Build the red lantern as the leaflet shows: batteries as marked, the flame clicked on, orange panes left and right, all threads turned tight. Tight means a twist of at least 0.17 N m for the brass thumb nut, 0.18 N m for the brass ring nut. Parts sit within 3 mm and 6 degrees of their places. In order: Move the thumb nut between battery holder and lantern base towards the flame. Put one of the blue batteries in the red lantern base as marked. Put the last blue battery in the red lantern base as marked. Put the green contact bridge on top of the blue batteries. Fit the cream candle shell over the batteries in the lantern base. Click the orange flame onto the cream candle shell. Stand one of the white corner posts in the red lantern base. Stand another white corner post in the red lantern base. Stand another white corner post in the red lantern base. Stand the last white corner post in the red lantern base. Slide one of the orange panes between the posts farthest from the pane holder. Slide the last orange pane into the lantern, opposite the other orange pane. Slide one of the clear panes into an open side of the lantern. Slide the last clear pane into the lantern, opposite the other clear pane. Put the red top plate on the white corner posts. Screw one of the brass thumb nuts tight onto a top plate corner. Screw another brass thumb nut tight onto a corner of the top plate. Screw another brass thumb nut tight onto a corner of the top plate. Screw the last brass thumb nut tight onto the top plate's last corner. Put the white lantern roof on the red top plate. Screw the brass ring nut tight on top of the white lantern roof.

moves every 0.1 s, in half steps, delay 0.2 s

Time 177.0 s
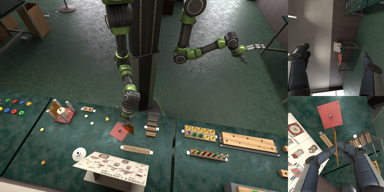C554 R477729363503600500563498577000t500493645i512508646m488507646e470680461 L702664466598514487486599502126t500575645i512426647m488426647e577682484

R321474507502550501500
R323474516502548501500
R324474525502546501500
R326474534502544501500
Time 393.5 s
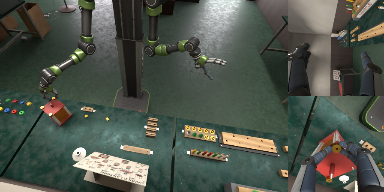C554 R326745425500600500589500546017t500482646i512516647m488518647e396678499 L623664424578514439489599509126t500575645i512426647m488426647e524682504

R501498502500506500500
R501498502500536500500
R499498502500574500500
R499498502500606500500
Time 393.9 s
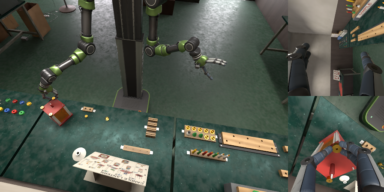C554 R326745425500600500589500545016t500483645i512516647m488517646e396678499 L623664424578514439489599509126t500575645i512426647m488426647e524682504

R499498504502622501500
R499498504502630501500
R501498504501632502500
R501496504501634502500
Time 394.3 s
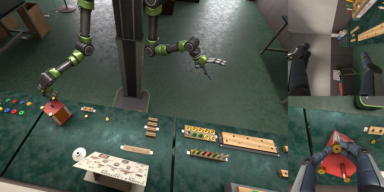C554 R326745425501600500600499493016t500483645i512516647m488517646e394676494 L623664424578514439489599509126t500575645i512426647m488426647e524682504

R501496504501634502500
R501496504502634501500
R501496504502632499500
R501496502502632499500
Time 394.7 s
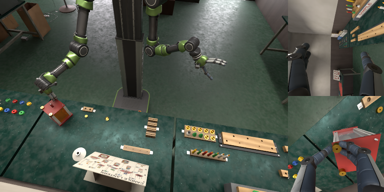C554 R326745425500600499570499429016t500483645i512516647m488517646e388671484 L623664424578514439489599509126t500575645i512426647m488426647e524682504

R501496502502632499500
R501496502502634499500
R501496502502634499500
R503496503501634498500
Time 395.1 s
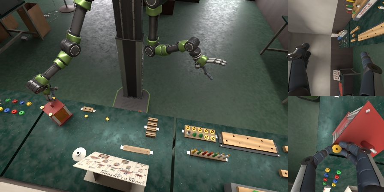C554 R326746425500600499506499400016t500483645i512516647m488517646e378662474 L623664424578514439489599509126t500575645i512426647m488426647e524682504

R501496502501634498500
R501496502501632498500
R501496502501632498500
R501496502499634498500
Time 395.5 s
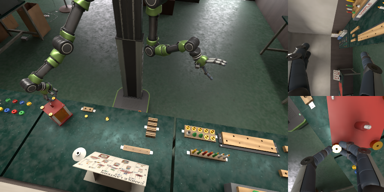C554 R327746425499600500439499421016t500483646i512516647m488516646e370654470 L623664424578514439489599509126t500575645i512426647m488426647e524682504

R502496501499634498500
R502496501499634498500
R500498500499634498500
R500498500496634499500
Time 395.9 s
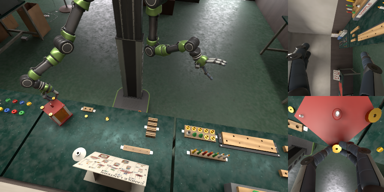C554 R327746425499600501402499481016t500483646i512516647m488517646e368657476 L623664424578514439489599509126t500575645i512426647m488426647e524682504

R500496500496634499500
R500496500496634499500
R499496502496634499500
R499496502496634499500
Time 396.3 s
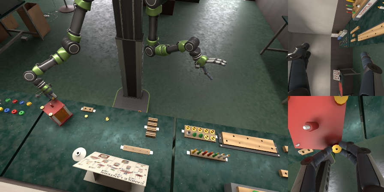C554 R327746425499600501409499542016t500483646i512515647m488517646e374666486 L623664424578514439489599509126t500575645i512426647m488426647e524682504

R499496502498632501500
R499498502498632501500
R499498502498628501500
R499498502496598501500
